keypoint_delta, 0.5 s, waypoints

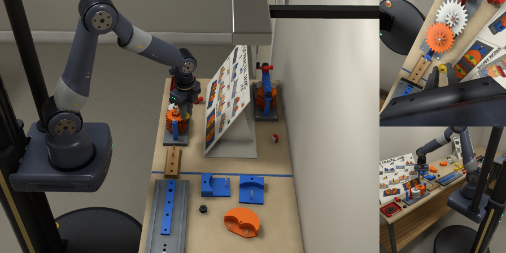R -37 1088 1287, 1 100 0, 66 -1 75, 21. Base. Camera 2022, -2 67 75, 100 2 0

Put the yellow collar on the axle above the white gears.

R469480591490499529506500471 B500500500
